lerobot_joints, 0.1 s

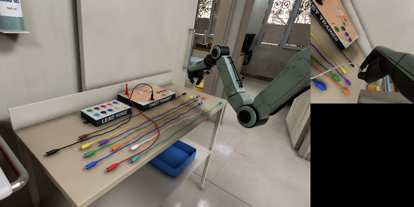R joints 5 20 116 -1 -89 -36, 675 -70 111, 22 -39 -89, 93 37 6, 0, tips 17 44 149, 22 69 150, 8 54 75, -13 51 67. Torso joints 548. Base. Camera -114 749 424, 76 -52 -40, -53 -85 9
{"j1.pos": 5.3, "j2.pos": 20.4, "j3.pos": 116.3, "j4.pos": -1.5, "j5.pos": -89.4, "j6.pos": -35.9, "grip.pos": 0, "thumb_x.pos": 17.3, "thumb_y.pos": 43.8, "thumb_z.pos": 148.6, "index_x.pos": 21.8, "index_y.pos": 68.7, "index_z.pos": 150.2, "middle_x.pos": 8.1, "middle_y.pos": 54.1, "middle_z.pos": 75.4, "ring_x.pos": -13.4, "ring_y.pos": 51.5, "ring_z.pos": 66.9, "t1.pos": 548.4, "forward.pos": 0.0, "left.pos": 0.0, "turn_left.pos": 0.0}

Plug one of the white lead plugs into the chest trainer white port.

{"j1.pos": 3.0, "j2.pos": 27.7, "j3.pos": 109.7, "j4.pos": 3.6, "j5.pos": -95.7, "j6.pos": -27.4, "grip.pos": 0, "thumb_x.pos": 20.5, "thumb_y.pos": 59.6, "thumb_z.pos": 143.6, "index_x.pos": 24.7, "index_y.pos": 52.9, "index_z.pos": 144.1, "middle_x.pos": 8.1, "middle_y.pos": 54.2, "middle_z.pos": 75.4, "ring_x.pos": -13.4, "ring_y.pos": 51.5, "ring_z.pos": 66.8, "t1.pos": 548.5, "forward.pos": 0.0, "left.pos": 0.0, "turn_left.pos": 0.0}
